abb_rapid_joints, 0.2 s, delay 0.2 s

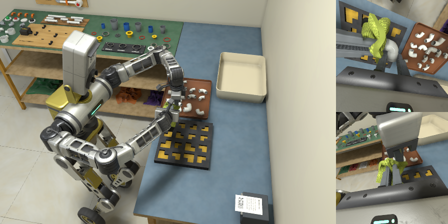R joints 97 7 -95 80 -32 38 -59, 399 215 228, -23 87 -43, 97 26 0, 6. L joints 102 57 -81 107 -79 108 -107, 407 268 209, -1 4 -100, -37 93 4, 26. Torso joints 360. Base. Camera 855 -704 1292, -31 61 -73, 90 44 -2
T_ROB_R: MoveAbsJ [97.1,6.5,-94.9,80.3,-31.6,38.0,-58.8], vmax, fine, tool0;
T_ROB_R: g_MoveTo 5.8;
T_ROB_L: MoveAbsJ [102.2,57.4,-81.4,106.7,-79.0,108.4,-107.1], vmax, fine, tool0;
T_ROB_L: g_MoveTo 26.5;
Set_torso [360.0];
Set_base [0.0,0.0,0.0];

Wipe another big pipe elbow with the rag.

T_ROB_R: MoveAbsJ [96.1,4.1,-95.0,83.3,-32.3,31.6,-57.1], vmax, fine, tool0;
T_ROB_R: g_MoveTo 4.4;
T_ROB_L: MoveAbsJ [106.2,60.9,-85.7,109.8,-76.2,105.0,-85.5], vmax, fine, tool0;
T_ROB_L: g_MoveTo 0.5;
